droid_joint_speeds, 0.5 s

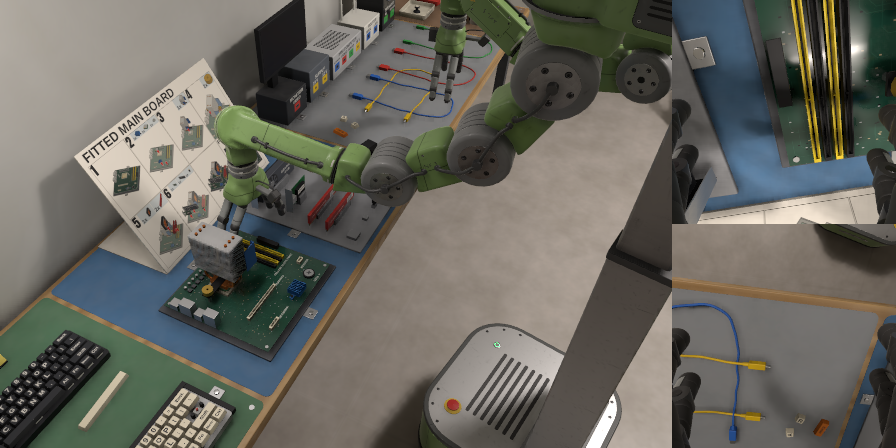R joints 6 -19 80 56 113 156 -3, 479 -236 159, 0 0 -100, -34 94 0, 126, tips 18 -74 147, 18 74 147, -18 74 147, -18 -74 147. L joints 18 27 18 56 136 125 28, 587 361 49, 0 1 -100, 1 100 1, 126, tips 19 74 146, 18 -73 147, -18 -74 146, -18 73 147. Torso joints 742. Base. Camera -148 957 930, 46 -56 -69, -78 -63 -2

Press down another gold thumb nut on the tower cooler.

[0.00, -0.03, 0.02, 0.02, -0.01, 0.01, 0.00, 0.00, 0.000, 0.000, 0.000, 0.000, 0.000, 0.000, 0.000, 0.000, 0.000, 0.000, 0.000, 0.000, 0.06, -0.24, 0.14, 0.20, -0.09, 0.15, -0.15, 0.00, 0.000, 0.000, 0.000, 0.000, 0.000, 0.000, 0.000, 0.000, 0.000, 0.000, 0.000, 0.000, 0.000, 0.000, 0.000, -0.002]
